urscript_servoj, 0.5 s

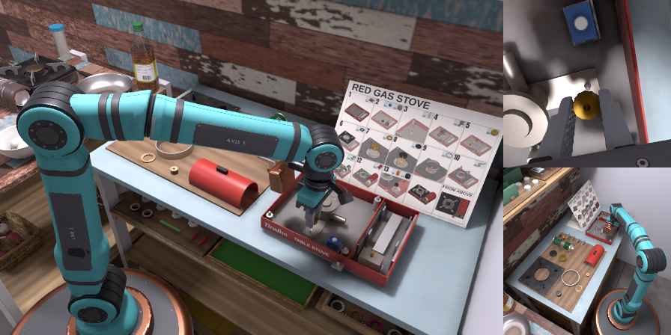R joints 42 1 104 0 74 -140, 509 -401 66, 0 0 -100, -99 -15 0, 25. Camera -112 -799 830, 55 54 -64, 70 -71 0
servoj([0.7292, 0.0215, 1.8163, -0.0013, 1.3002, -2.4469])
rq_move(198)

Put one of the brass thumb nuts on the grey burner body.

servoj([0.7303, 0.0265, 1.8456, -0.0012, 1.2660, -2.4482])
rq_move(255)
